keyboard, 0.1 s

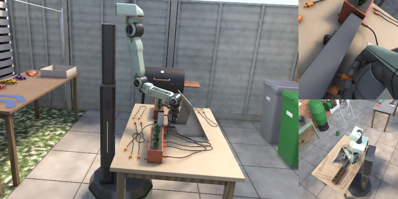R 194 776 1799, -11 96 -26, 11 28 96, 1, tips 22 41 128, 24 68 131, 8 54 76, -14 52 68. Base. Camera 803, 1 30 96, 100 -5 0

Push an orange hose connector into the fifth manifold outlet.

> a3 w1 x1
